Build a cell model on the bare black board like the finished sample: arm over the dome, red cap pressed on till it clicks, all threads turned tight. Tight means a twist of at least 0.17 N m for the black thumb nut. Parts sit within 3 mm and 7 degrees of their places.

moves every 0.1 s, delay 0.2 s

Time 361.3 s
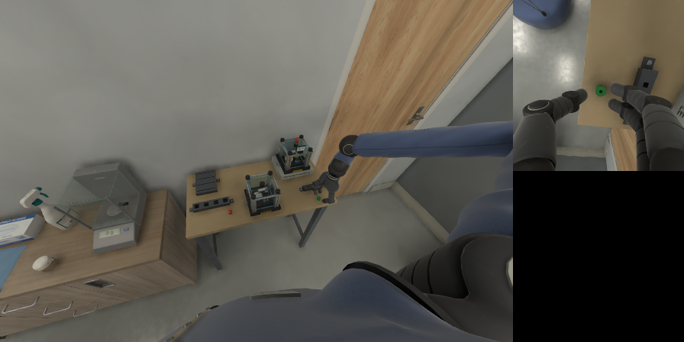C548 R586699387498600506466493594037t500469676i515528678m485529678e666558329 E486548

R498497500
Re498496503
hold
hold
hold
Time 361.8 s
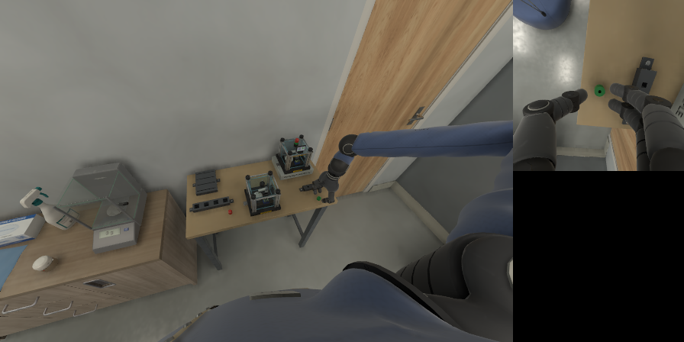C548 R586698387498600506466493594037t500469676i515528678m485529678e666557330 E486548

R500507499t500508500i500492500m500492500e497498504
R501514499t500512500i500489500m500488500
R500513500500500501500t500512500i500489500m500488500
R500509499t500503499i500498499m500498499
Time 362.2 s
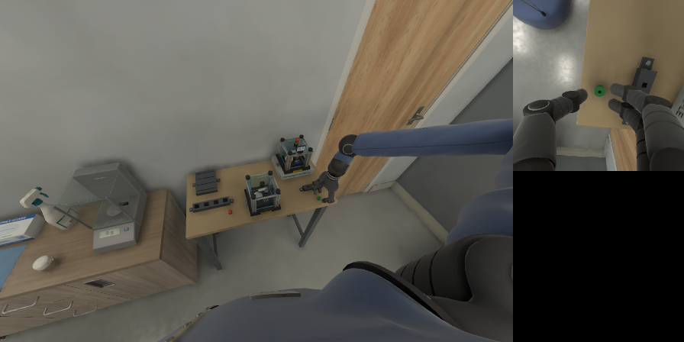C548 R586702387498600506466493594029t500473677i515525678m485525678e665558332 E486548

R500503499t500511496i500491497m500491497
Rt500501500i500499500m500499500
Rt500509497i500493498m500492498
R499499499t500517493i500486495m500486495
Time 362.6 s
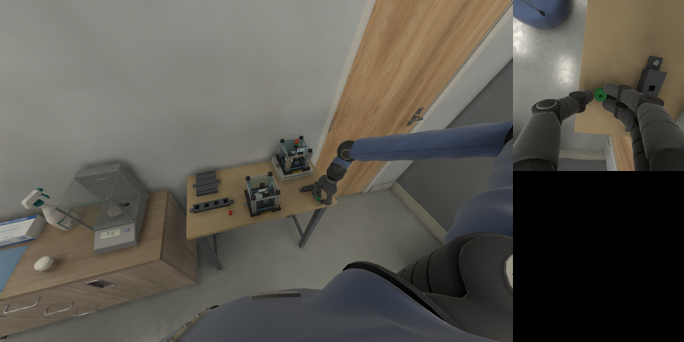C548 R587706387497600506466493594010t500484675i515517677m485516677e664560332 E486548

Rt500522490i500482493m500482493
Rt500519491i500485494m500485494
Rt500518492
Rt500516493i500487495m500487495
